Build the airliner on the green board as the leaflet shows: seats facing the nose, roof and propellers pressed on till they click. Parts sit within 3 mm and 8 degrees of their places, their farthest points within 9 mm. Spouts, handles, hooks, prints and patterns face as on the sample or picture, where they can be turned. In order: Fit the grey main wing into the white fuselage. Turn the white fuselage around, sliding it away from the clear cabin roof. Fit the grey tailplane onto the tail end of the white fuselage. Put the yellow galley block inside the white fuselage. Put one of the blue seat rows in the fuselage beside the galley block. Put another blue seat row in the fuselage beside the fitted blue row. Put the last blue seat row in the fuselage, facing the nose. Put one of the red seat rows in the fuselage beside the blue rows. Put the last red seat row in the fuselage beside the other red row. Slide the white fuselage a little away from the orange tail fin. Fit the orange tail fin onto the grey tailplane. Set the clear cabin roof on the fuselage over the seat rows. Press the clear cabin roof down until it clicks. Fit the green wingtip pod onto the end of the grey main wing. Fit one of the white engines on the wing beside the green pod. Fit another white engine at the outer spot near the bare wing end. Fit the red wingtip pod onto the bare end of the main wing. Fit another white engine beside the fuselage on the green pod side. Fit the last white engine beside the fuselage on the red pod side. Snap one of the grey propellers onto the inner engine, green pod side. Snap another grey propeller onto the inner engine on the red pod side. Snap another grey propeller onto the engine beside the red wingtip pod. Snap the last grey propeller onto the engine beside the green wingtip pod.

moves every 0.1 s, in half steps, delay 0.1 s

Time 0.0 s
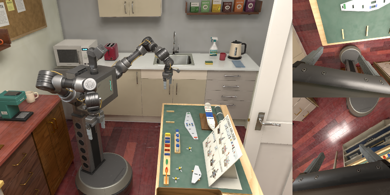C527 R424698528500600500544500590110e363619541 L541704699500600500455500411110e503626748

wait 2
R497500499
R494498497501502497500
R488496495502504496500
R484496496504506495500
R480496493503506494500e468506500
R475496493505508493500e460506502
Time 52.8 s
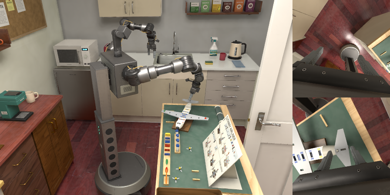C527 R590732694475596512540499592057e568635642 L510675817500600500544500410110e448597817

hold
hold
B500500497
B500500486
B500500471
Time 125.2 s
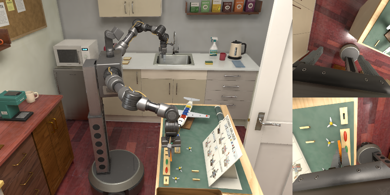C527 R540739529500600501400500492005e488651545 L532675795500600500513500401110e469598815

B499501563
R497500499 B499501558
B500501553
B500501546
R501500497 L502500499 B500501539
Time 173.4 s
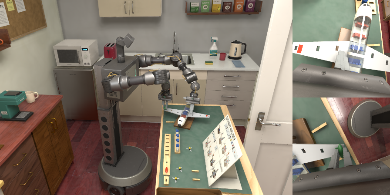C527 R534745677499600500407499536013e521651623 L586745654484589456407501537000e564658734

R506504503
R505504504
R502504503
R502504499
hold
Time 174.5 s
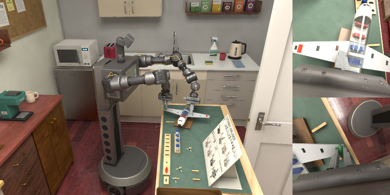C527 R534745677500600500407500536013e522652623 L586745654484588456407501537000e564658734

R502514499
hold
hold
R502514499
R501516497499500503500
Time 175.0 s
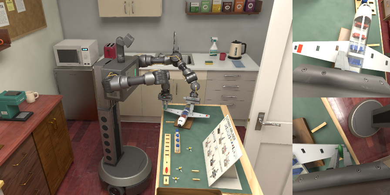C527 R534746677500600500407500536013e522652623 L586745654484588456407501537000e564658734

hold
hold
R503506498
R503500498499500503511
R503500498
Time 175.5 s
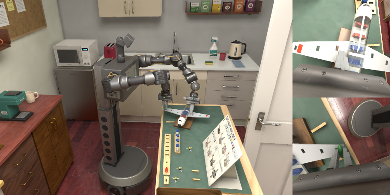C527 R534746677499600500407500536013e522652623 L586745654483588456407501537000e564658734

hold
R504502500500500500500
R503498501
R503482501e497482502
R504464495500498500511e492464498
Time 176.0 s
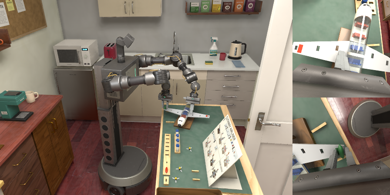C527 R534745677499600499407500536024e521651624 L586745654483588456407501537000e564658734

R510448481499484503500
R515442459499466505500
R525450428498438508500
R532460400499416510500
R538474386499404514500
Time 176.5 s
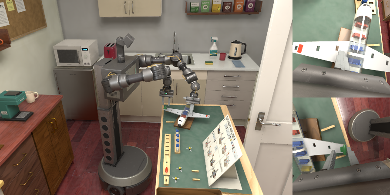C527 R537733667496600498400496507035e516639616 L586745654483588456407501537000e564658734

R539484383500400516500e474464462
R539494383503398517500e478468474
R540498385505398516500
R538504381507398517500
R537508384508400518500
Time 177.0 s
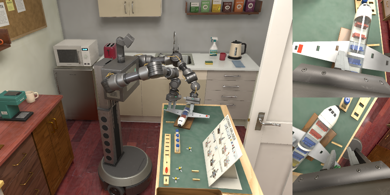C527 R547729636486599492437485424035e511632608 L586745654483588456407501537000e564658734

R536514382509400520500
R534516388511404519500e507512505
R532524387512404521500e514536496
R531532385515404522500e520554495
R523546392515414522500e522568494
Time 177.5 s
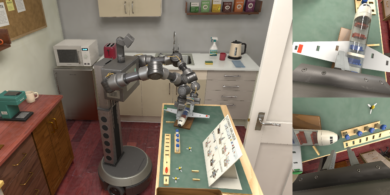C527 R554733610478597487508489401035e514638608 L586745654483588456407501537000e564658734

R516556408513428518500e521574492
R505558437507452512500e515568487
R498552464503476505500e506554478
R496536486501492502500
hold
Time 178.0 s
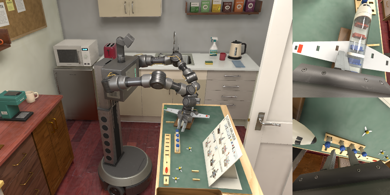C527 R555745593474595484551500414035e517652604 L586745654483588456407500537000e564658734

hold
hold
R503502501
R503504501
R499516498
